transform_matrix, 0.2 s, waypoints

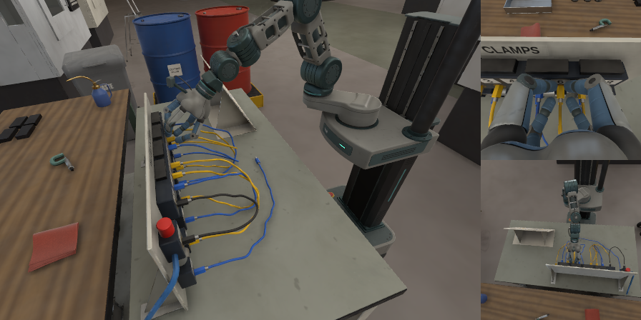R 746 -21 224, 73 3 -68, -45 -73 -52, 31, tips 0 -22 155, 21 0 155, 0 28 157, -28 0 157. Base. Camera 693 653 632, -18 -74 -65, -96 28 -6
matrix: 0.511 -0.451 0.731 0.746 -0.686 -0.727 0.031 -0.021 0.517 -0.518 -0.681 0.224; gripper: 0.031; thumb: 0.000 -0.022 0.155; index: 0.021 0.000 0.155; middle: 0.000 0.028 0.157; ring: -0.028 0.000 0.157
base: 0.000 0.000 0.000

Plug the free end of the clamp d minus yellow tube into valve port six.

matrix: 0.509 -0.449 0.735 0.749 -0.687 -0.726 0.032 -0.020 0.519 -0.521 -0.678 0.223; gripper: 0.037; thumb: 0.000 -0.029 0.158; index: 0.028 0.000 0.158; middle: 0.000 0.026 0.157; ring: -0.029 0.000 0.157
